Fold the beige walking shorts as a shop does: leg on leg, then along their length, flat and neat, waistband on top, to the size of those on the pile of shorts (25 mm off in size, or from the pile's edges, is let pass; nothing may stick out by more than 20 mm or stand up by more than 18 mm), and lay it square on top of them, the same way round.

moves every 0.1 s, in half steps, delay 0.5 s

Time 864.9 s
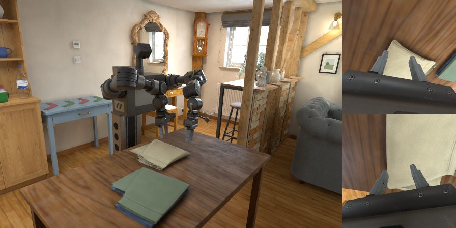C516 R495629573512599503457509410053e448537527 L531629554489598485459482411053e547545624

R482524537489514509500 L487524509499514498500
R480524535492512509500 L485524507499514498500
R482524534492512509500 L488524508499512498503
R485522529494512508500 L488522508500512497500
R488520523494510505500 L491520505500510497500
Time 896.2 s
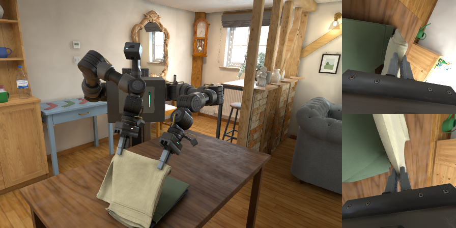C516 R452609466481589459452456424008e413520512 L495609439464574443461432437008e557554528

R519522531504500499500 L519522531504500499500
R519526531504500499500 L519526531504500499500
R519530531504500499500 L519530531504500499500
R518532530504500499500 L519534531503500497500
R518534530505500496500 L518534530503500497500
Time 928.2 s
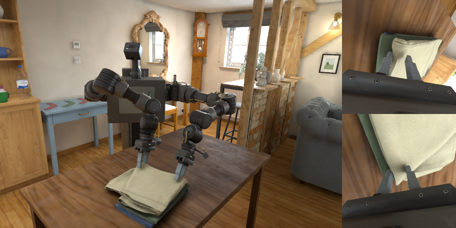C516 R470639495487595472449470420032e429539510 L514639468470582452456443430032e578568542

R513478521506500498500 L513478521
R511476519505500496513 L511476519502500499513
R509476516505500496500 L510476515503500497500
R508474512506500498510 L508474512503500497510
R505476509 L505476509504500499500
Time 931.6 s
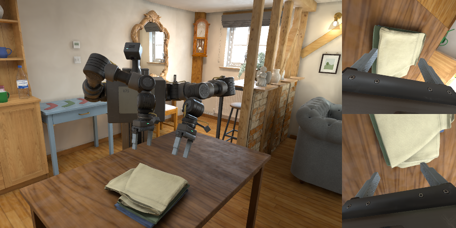C516 R470612494494598484447483417099e418523512 L514609468475588460453453426099e573545541

R452488417 L459486430505498496500
R454488416 L461488430503498497500
R458494423500500500500 L464494436503500497500
R460496429 L468498441503500497500e349520474
R466498439500500500500 L473498447500498497500e359534484
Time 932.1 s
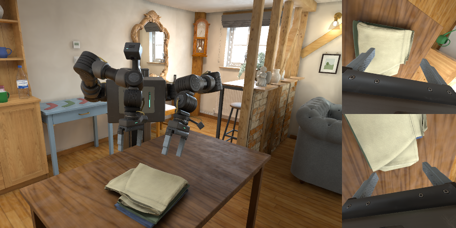C516 R459606474495599486447485417108e408521510 L504601451477591465451458423110e553539530

R471498451 L478492456e392544490
R482498470500500500500 L486494475499500498500e441534495
L497496490
R503500500
hold
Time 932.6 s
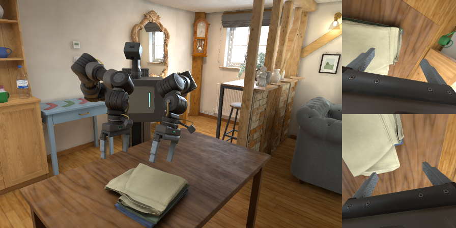C516 R447604454495599487447486416108e407523508 L494600435479593469451463422110e519540521

hold
hold
hold
L502500499
hold
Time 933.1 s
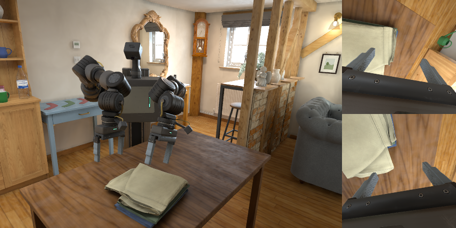C516 R444604449495599487447486416108e408525507 L492599430480593468450463422110e504546519

hold
hold
R504502499500508497497 L507502508502500499500e511490501
R509506498500516497500 L514504517e524482503
R511508498500522497500 L518504521503500497500e531478502
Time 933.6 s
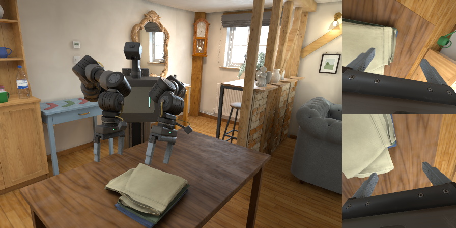C516 R444604449495599487447486416108e408525507 L492599430480593468450462422110e504546519

R513510497500524497486 L518506524e531480505
R512508495500526494500 L519506526504500499500e537484503
R512512495500530494490 L519508528506500498500e542486503
R512514495500532494500 L521508527505500496500e546484505
R515514495500532494491 L521508527505500496500
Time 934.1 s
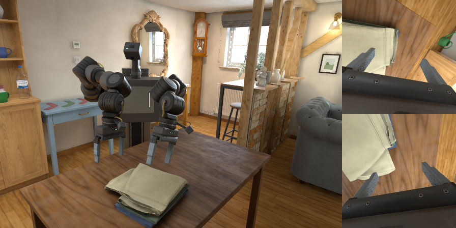C516 R445605448496599487441487420105e409526507 L494599432481593469450463421110e506544520

R515514495500532494500 L522508529506500498500
R515516495500534494490 L522510529506500498500
R515518495500536494500 L522512529
R516520497500536494490 L521514527505500496500
R516520497502536493500 L521516527506500498500
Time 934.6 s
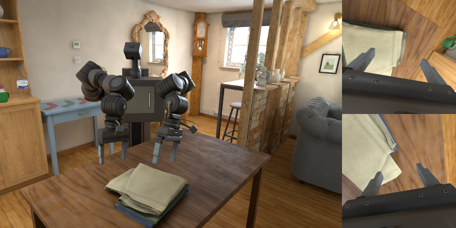C516 R449607447497599489422491438075e412531506 L499601438483595472449467420110e516540521

R515522495502538493490 L517516525506500498500
R512524495500538494500 L517516525506500498500
R513524497500538494491e510520499 L515516524505500496500
R512524495500536494500e507518499 L517516523505500496500
R512524495500536494490e507520499 L514518522506500498500e517496504
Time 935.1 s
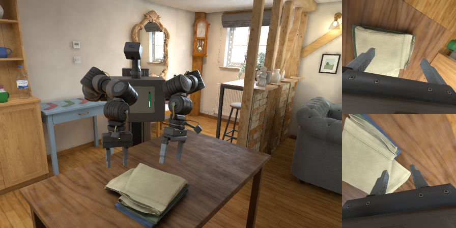C516 R453612446499599490406496465052e417538505 L504604445485596476448472419110e529538522

R511524498500536494500e505522496 L513518521506500498500
R511526498500536494492e502520496 L510518518505500496500
R509526498500534494500 L509518516505500496500
R509524498500532494500 L510518515506500498500
R509524498500530494500 L509518513
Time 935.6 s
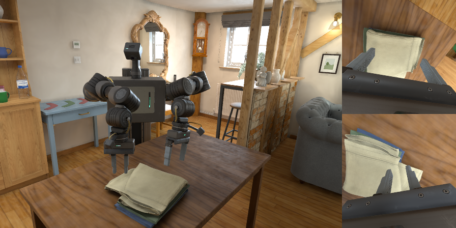C516 R456618445502600491400501498026e421544505 L509609452488597480448477418110e536539524

R509524498500528494500 L508518512503500497500
R507522499500526494500e497514497 L505516512503500497500
R506522498500526494500e495508497 L503516510505500496500
R504520499502524496500e497508497 L502514509
R504518499500520497500e500514497 L502514509503500497500
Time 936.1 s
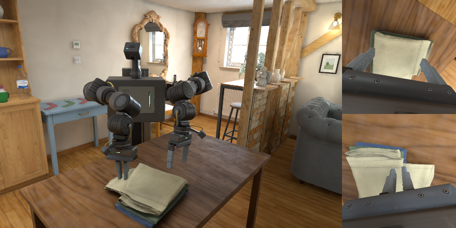C516 R459625444504599491405507529015e422550504 L511614456490598485448482417110e538539524

R504510502500512497500e500510500
L501502502
hold
hold
hold
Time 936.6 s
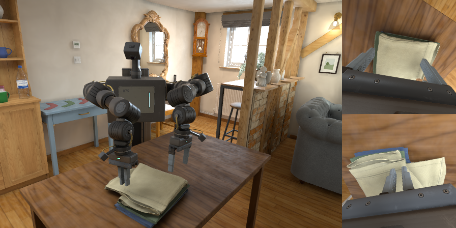C516 R460631444506599490414510550015e422553503 L513618458493599488447486416110e540541524

R500502497 L503504503501500502460
R500504497 L505508506501500502460
R500506497 L508514509502500499460
R499508498 L508516512502500499460
R497510497 L509518513502500499460
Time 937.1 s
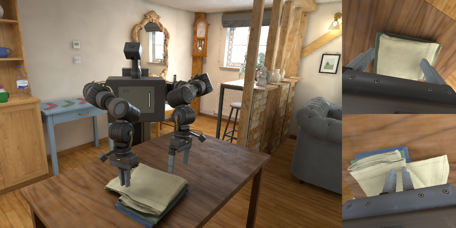C516 R460632444507599490416511553015e422555503 L513618459493599488447486416110e540541524

R497510497 L512520514502500499460
R497510497 L509522513502502499461
R496512495498500501500 L509524513503500500500
R496512495 L509524511503500497500
R496512495 L509526511503500497500
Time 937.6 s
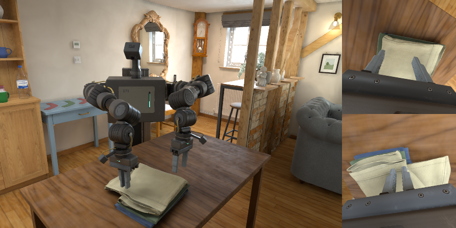C516 R460633443507599490416511553015e422556503 L514621461493599489447488416059e542543524

R496510495 L506526510
R495512494 L506528510503500500500
R498512494 L505526509504500499500
R498512494 L505526506
R496510495500500500497 L504524505502500499500
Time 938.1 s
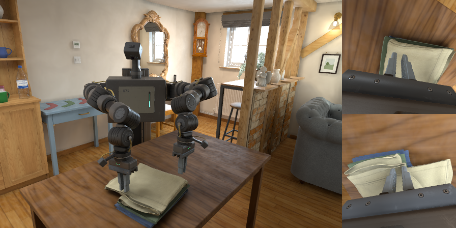C516 R460636442506599490416511553015e423558503 L517627464495600491447490416013e545546525

R497510497 L504524505502500499500
R500508497 L503520503502500499500
R499508496 L500518503502500499500
R497506497 L498516501
R497506500 L500512500502500499500
